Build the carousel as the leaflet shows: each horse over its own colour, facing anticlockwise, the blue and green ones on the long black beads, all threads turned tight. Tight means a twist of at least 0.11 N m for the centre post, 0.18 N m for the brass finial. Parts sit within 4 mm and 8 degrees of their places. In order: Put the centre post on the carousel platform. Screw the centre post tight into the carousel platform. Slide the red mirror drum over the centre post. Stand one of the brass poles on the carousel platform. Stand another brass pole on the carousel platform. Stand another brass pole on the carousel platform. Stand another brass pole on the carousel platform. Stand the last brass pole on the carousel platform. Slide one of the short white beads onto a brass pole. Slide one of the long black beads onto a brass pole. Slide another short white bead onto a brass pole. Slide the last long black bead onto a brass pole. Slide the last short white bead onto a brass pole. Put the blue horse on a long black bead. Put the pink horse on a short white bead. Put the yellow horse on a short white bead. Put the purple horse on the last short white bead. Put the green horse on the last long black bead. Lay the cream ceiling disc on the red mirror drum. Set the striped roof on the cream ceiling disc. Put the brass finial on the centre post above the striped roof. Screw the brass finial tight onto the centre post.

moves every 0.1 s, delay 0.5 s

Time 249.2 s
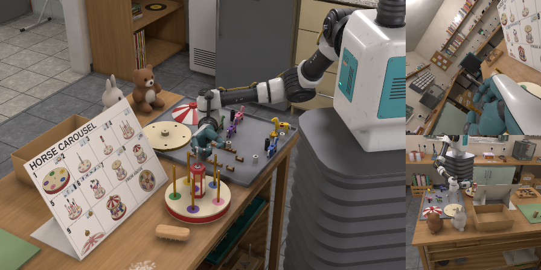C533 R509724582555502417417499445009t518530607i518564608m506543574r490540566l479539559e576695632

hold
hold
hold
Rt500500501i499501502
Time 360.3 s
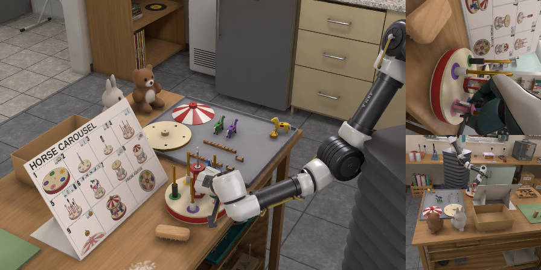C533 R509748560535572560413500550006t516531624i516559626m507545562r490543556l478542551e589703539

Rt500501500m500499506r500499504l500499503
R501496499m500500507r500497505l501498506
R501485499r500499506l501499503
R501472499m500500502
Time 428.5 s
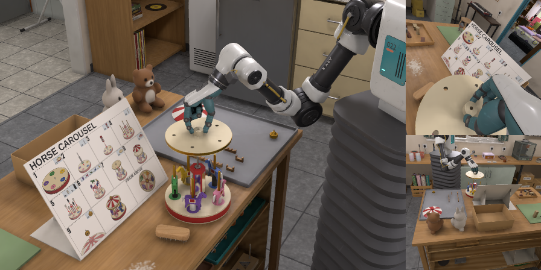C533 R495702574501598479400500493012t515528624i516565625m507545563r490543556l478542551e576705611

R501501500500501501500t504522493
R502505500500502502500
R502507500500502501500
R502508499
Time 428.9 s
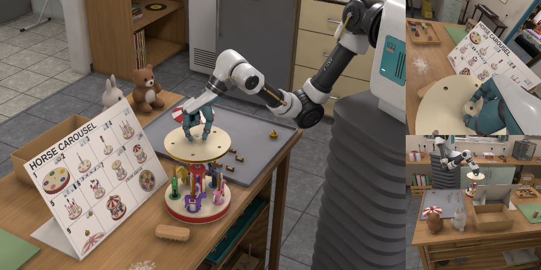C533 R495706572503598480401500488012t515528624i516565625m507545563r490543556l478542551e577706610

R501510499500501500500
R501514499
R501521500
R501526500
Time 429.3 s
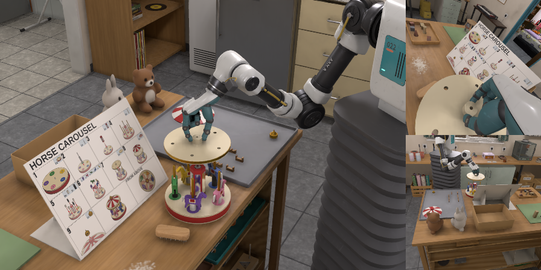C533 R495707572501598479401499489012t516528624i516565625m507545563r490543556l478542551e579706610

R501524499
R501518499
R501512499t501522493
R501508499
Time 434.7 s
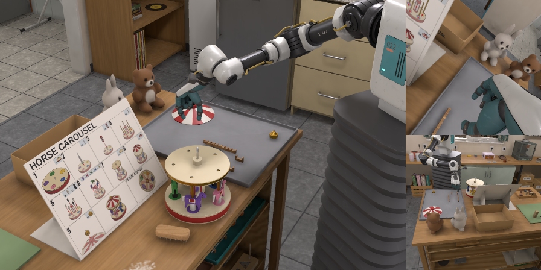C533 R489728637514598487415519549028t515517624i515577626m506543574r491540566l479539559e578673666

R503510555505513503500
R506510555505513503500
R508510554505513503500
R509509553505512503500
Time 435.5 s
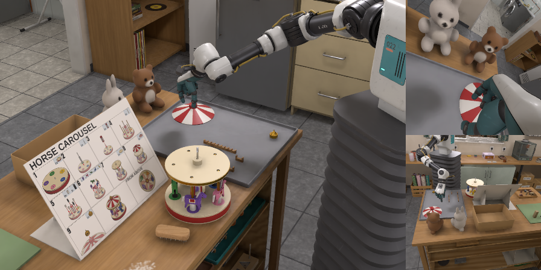C533 R486738684505600493440508580029t515517624i515577626m506543574r491540566l479539559e578665671

R502501503
hold
hold
hold
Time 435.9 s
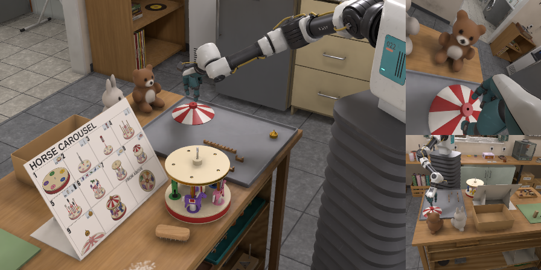C533 R489742701501600498450502587029t515517624i515577626m506543574r491540566l479539559e579668670

hold
R501497498
hold
hold
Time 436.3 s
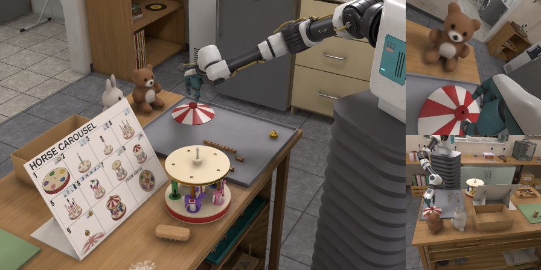C533 R489745704500600500453500588029t515517624i515577626m506543574r491540566l479539559e579670669

hold
R501497499500503500500
R501495499500507500500
R502494498500511500500
R501494498500513500500
R501498499500512500500
R501501499501509500500
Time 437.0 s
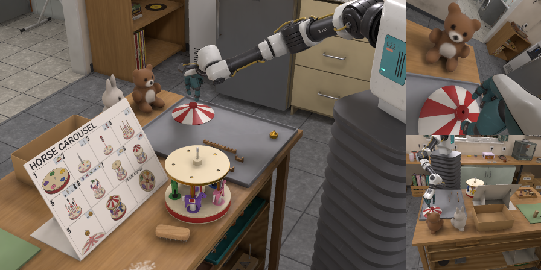C533 R489744704500600500453500588029t515517624i515577626m506543574r491540566l479539559e579670669

R502502499
R501500499
R501498499500500500500
hold
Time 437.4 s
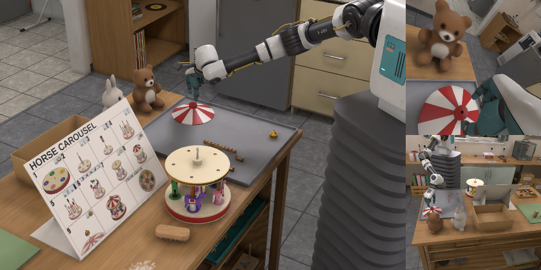C533 R489743704500600500466500594029t515517624i515577626m506543574r491540566l479539559e577672667

hold
R502507499
R502515499
R502520498
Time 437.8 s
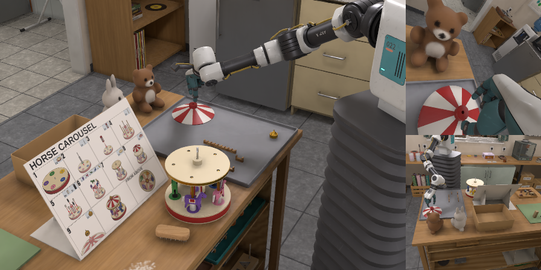C533 R489744704500600500472500596029t515517624i515577626m506543574r491540566l479539559e575675663

R501517498500500500500
R501512498
R501507499
hold
R502499499
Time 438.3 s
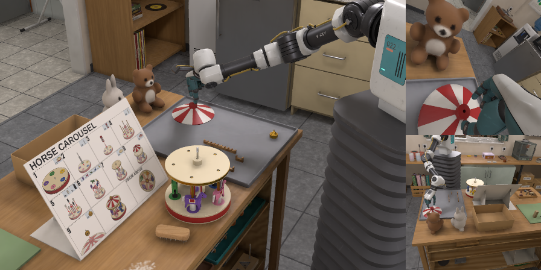C533 R490747704500600500472500596029t515517624i515577626m506543574r491540566l479539559e574678661

hold
hold
hold
hold
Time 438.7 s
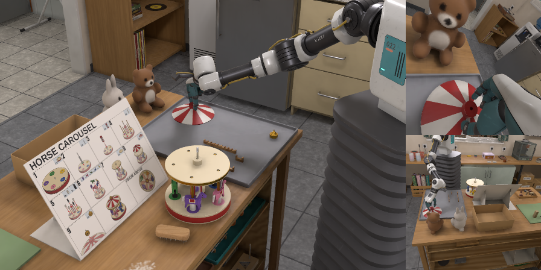C533 R489754704500600500472500596029t515517624i515577626m506543574r491540566l479539559e572682656

Rt500506500i500494500
hold
Rt500506500i500494500
Rt500504500i500494500
Rt500504500i500494500
Rt500504500i500494500
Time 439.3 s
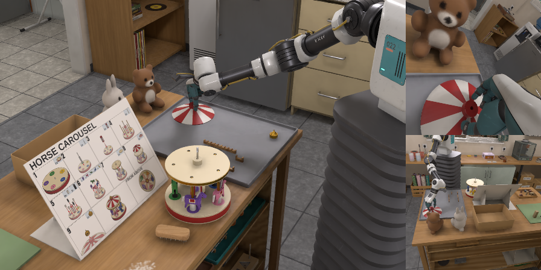C533 R490754704500600500472500596029t515517624i515577626m506543574r491540566l479539559e572682656

Rt500502499i500495499
Rt501510498i501489497m500500498r500500498l500501499
Rt502518495i503482494m500500497r500500497l501500497
Rt502521494i503481493m500500497l501500497
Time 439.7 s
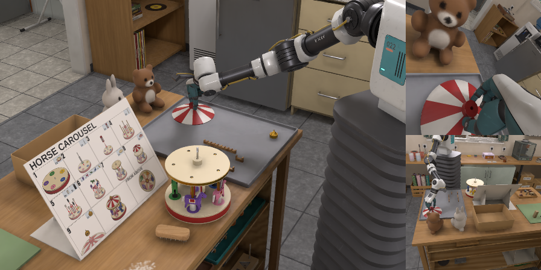C533 R490754704500600500472500596019t515523624i515570626m506543574r491540566l479539559e572682656

R501496498t502522494i503481494m500500497r500500497l501500497
R501491498m500500497r500500497l500500497
R501484499t502521494m500500497
R500476499i502480494m500500497r499500497l500500498
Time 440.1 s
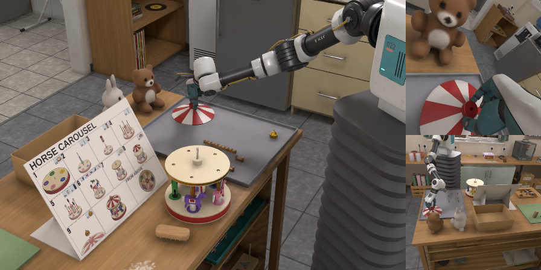C533 R490754704500600500472500596016t515524624i515567625m506543573r491540565l479539559e572682656

R500471494500499500500
R498469478500495500500m500500497r500501497l500501498
R498470461500490500500
R497470450500488500500t501520494m500500497r500501498
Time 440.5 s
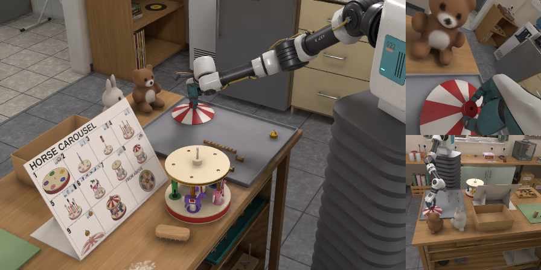C533 R490753704500600500472500596015t515526624i516567625m506543569r491540561l479539555e573681656

R497471447500487500500
R496471446499487499500m500501498r499501499l500501499
R496471445499487499500
R495471445499487500500
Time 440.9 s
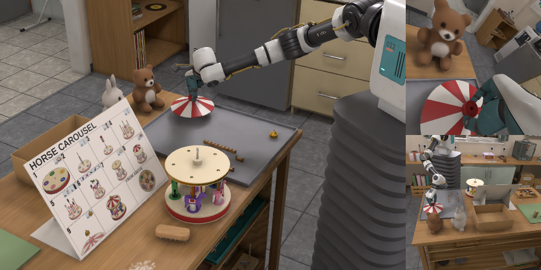C533 R489742699500600500468500595014t515526624i515567625m506544566r490540558l479540553e576675664

R495472445500487500500m500501500r500501499l500501500
R496473446500487500500
R496473445500487500500
R496474445500486500500
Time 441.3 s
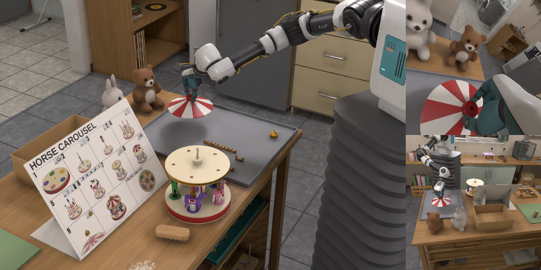C533 R487730676500600500450500587015t515526624i515567625m506544563r490541557l478541551e578662673

R496476444499487500500
R497477443500487500500
R497477443500487500500
R498479443500487500500
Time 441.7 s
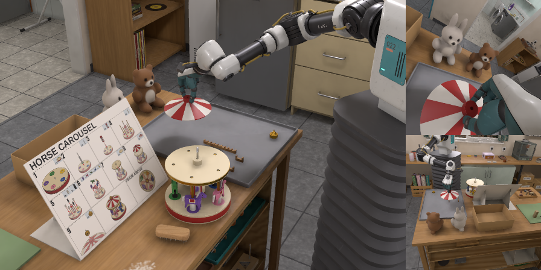C533 R486721657500600500437499578015t515526624i515567625m506545563r490542556l478542551e577664671

R499480443500487500500
R501482442500487500500
R502483441500486500500
R504485441500486500500
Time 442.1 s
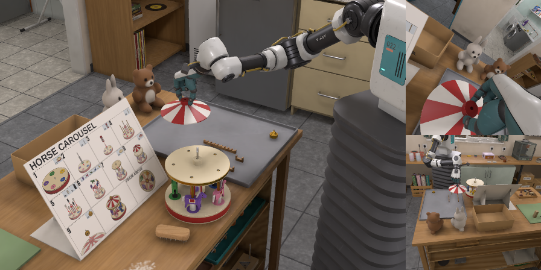C533 R484712636499600500424500565015t515526624i515567625m506545563r490542556l478542551e575681658

R507487442500487500500
R511489443500487500500
R515491443500487500500
R519494446500488500500
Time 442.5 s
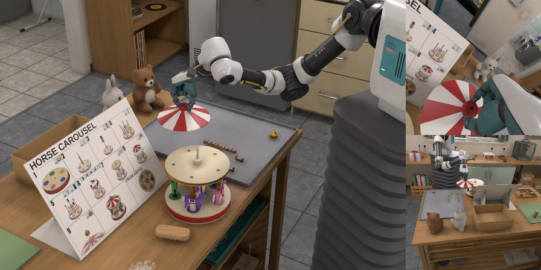C533 R484705613500600500414500551015t515526624i515567625m506545563r490542556l478542551e570696634

R521496451500489500500
R518501464500492500500
R513505477500495500500
R507505490500497500500t500519494i504479493r500501499
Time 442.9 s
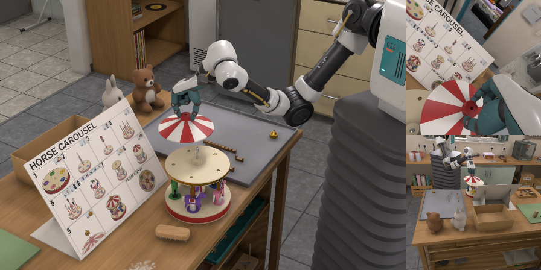C533 R487700590500600500406500534015t515526624i515567626m506545563r490542556l478542551e569701606

hold
hold
hold
hold
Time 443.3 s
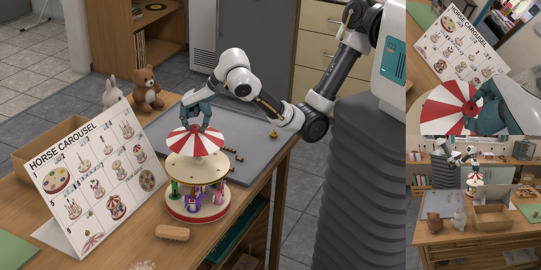C533 R494700573500600500402500521015t515526624i515567626m506545563r490542556l478542551e575703585

R502508499499501500500
R502518499499502501500t503520495
R502522500
R502518501500502501500
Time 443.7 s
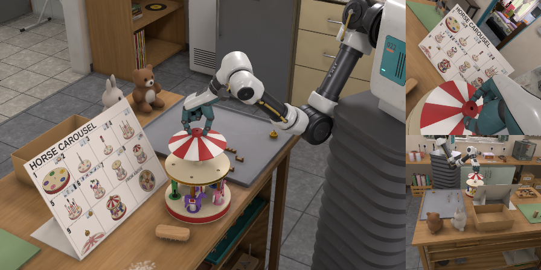C533 R495701572500600500402500519015t514526624i516567626m506545563r490543556l478542551e578703583

R502513500
R502509500500501501500
R501507499
R501508500
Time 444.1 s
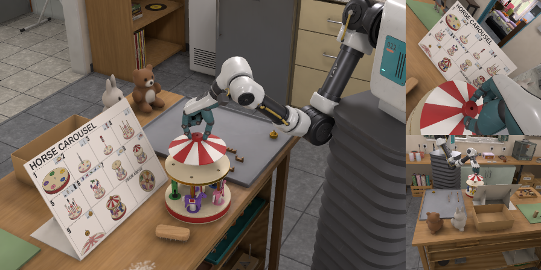C533 R495707571499600499402499521015t514526624i516567625m506545563r490543556l478542551e581705584

R501510499
R501513500
R501512499t504520494
R501508500
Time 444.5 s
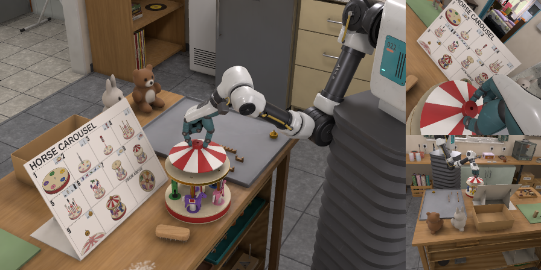C533 R495712572498600499403498522015t514526624i516567625m506545563r490543556l478542551e584707585

hold
hold
hold
R501500499t502515496i501485495
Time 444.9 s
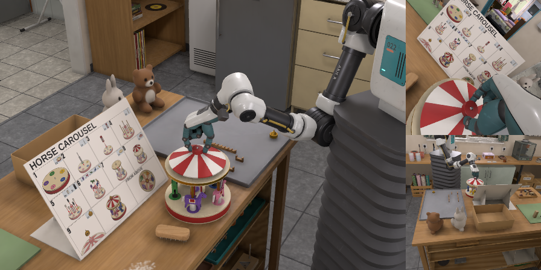C533 R495717572498600499403498522015t514526624i516567625m506545563r490543556l478542551e586708587

Rt500505499i500495499
Rt500499500i500501500
Rt500497500i501503500
Rt500495500i501505500
Rt500494500i500507500m500499505r500498504l501498502
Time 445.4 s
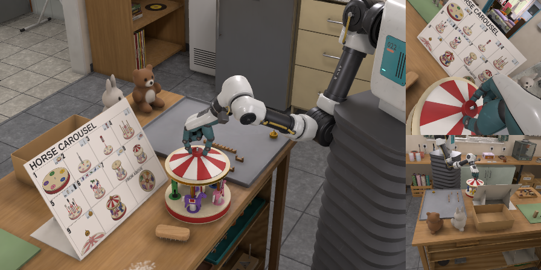C533 R495718572498600499403498522015t515526624i516567625m506545563r490543556l478542551e587708587

Rt500496500i499505500m500499506l501497503
Ri499502500m500500506r500498507l500498505
R501496500m500500506l500499504
R500487505m500499505r500500504
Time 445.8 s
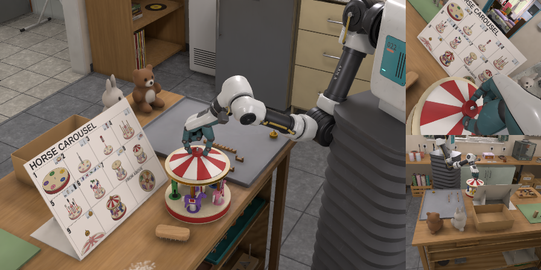C533 R495719572498600499403498522019t515523624i516570625m506545563r490543556l478542551e587708587

R497479512m500499504r500500502l501500502
R491485529501499499500r500500502l501500502
R486497545501498498500r500500502
R483506556502498497500l500500502
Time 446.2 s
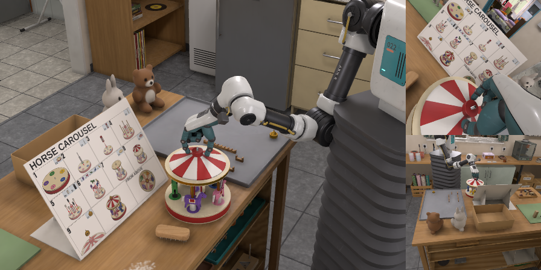C533 R495719572498600499403498522026t515519624i516575626m506544569r490541560l478539554e587708587

R483507557502498498500
R484507553502498498500
R486506548
R490504537501499499500
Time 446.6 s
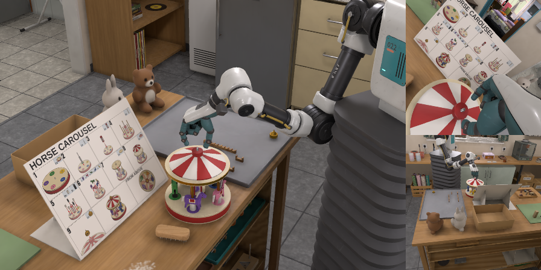C533 R493714577498600500402499522026t515518624i515575626m506543574r490540564l479539558e583707592

R494502524
R497500511
hold
hold
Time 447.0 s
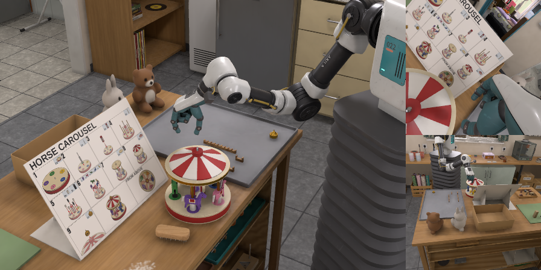C533 R486717599502600502402502519026t515518624i515575626m506543574r490540566l479539560e576703621

hold
hold
R501499500
hold
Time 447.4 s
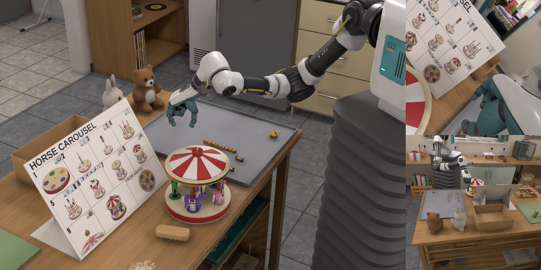C533 R483719610503600503402503518026t515518624i515575626m506543574r490540566l479539560e575697636

R500499500
hold
hold
hold
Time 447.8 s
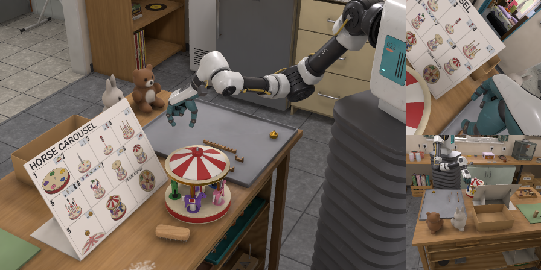C533 R483719610503600503402502518026t515518624i515575626m506543574r490540566l479539560e575697636

B501502497
B503509489
B506520476
R502498496 B510531463
B514540452
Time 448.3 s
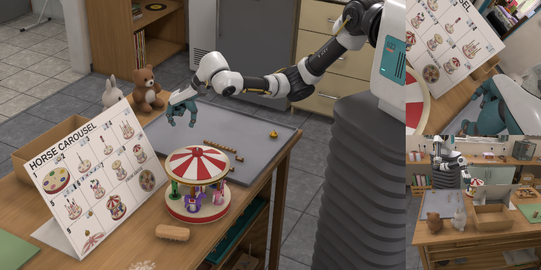C533 R483719611503600503402502518026t515518624i515575626m506543574r490540566l479539560e575697636

B518547443
B520553435
B522558429
B523561425
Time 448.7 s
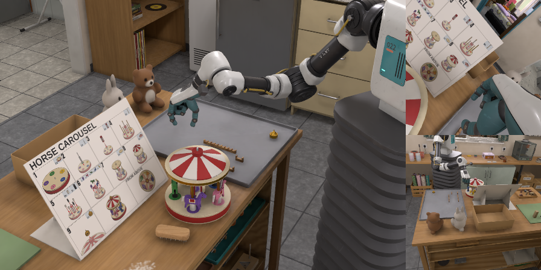C533 R485719613503600502402503522026t515518624i515575626m506543574r490540566l479539560e578697634

B524561424
B524561423
B524560425
B522557430
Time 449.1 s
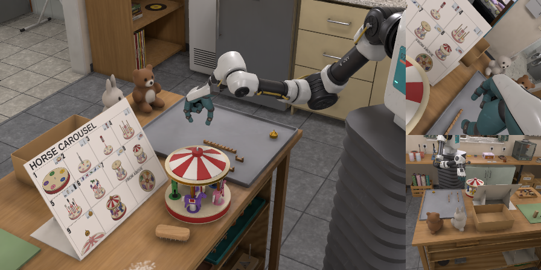C533 R498719615503600502407502537026t515518624i515575626m506543574r490540566l479539560e593698621

B519550439
B515542448
B512534458
B509525469
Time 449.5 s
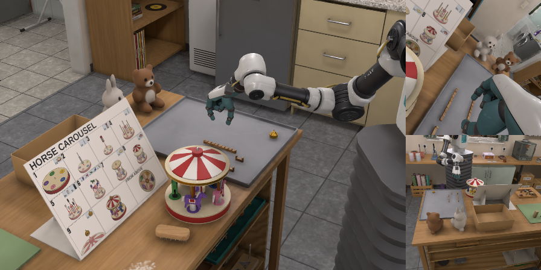C533 R515719617504600501418502557026t515518624i515575626m506543574r490540566l479539560e609697602

B505515481
hold
hold
R507504509500501500500t500499500i500501500 B500500500
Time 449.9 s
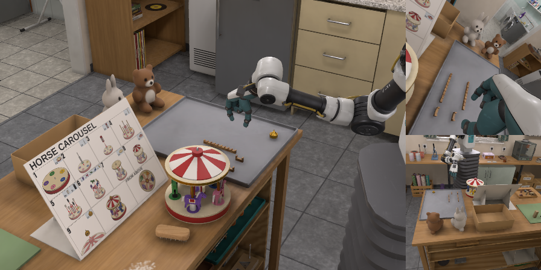C533 R528719614504600501431502572026t515518624i515575626m506543574r490540566l479539560e619697583

R513510517500502501500
R519515526500503501500
R522519532500503501500
R525522538500503501500
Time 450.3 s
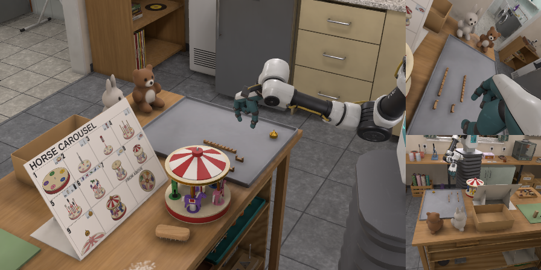C533 R533719614504600501435502576026t515518624i515575626m506543574r490540566l479539560e621697576

R526524540500504501500
R527524541500504501500
R527524540501504501500
R526523540501504501500
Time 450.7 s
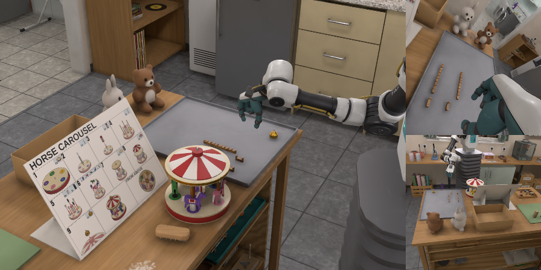C533 R537723621503600500437502578027t515518624i515576626m506543574r490540566l479539560e628694581

R526523539501504501500
R526523539500504501500
R524522536500504501500
R518520528
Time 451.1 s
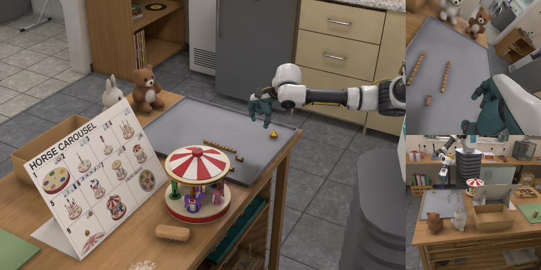C533 R547733637502600499441502581027t515518624i515576626m506543574r490540566l479539560e638684589

R512517518501502501500
R506510508
R502503502
hold
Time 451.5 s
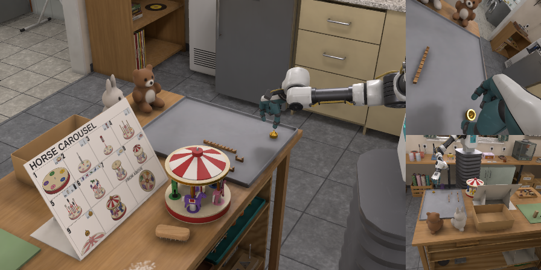C533 R558743653501600500445501584027t515518624i515576626m506543574r490540566l479539560e641681592

hold
R500508499
R499517498
R499522497
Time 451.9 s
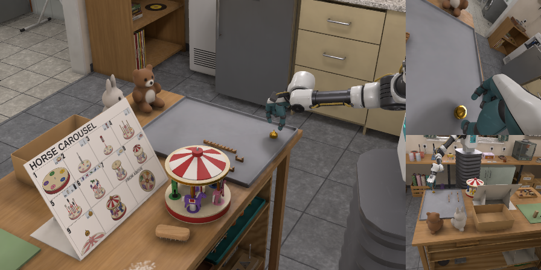C533 R563751662500600500448500585027t515518624i515576626m506543574r490540566l479539560e638682591

R499519498
R499513498
R499508498
hold
